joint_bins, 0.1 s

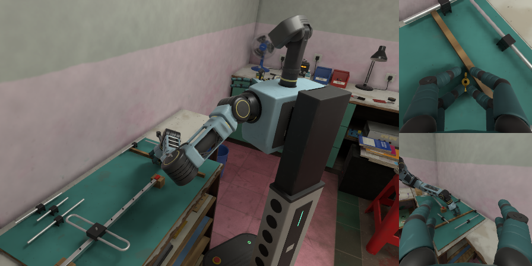R joints 4 50 -2 133 118 -51 34, 386 -80 368, 19 98 -7, 98 -18 12, 112, tips 19 -66 131, 19 66 131, -19 66 131, -19 -66 131. L joints -28 58 0 123 -148 52 -58, 425 342 44, 55 -3 -83, -6 -100 0, 14, tips 19 15 131, 19 -15 131, -19 -8 130, -19 8 130. Torso joints 701. Base. Camera -584 862 804, 71 -53 -47, -56 -83 9

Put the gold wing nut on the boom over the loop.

128 128 128 128 128 128 128 255 128 128 128 128 128 128 128 128 128 128 128 128 128 128 128 128 128 128 128 31 128 128 128 128 128 128 128 130 127 128 125 127 128 128 128 128
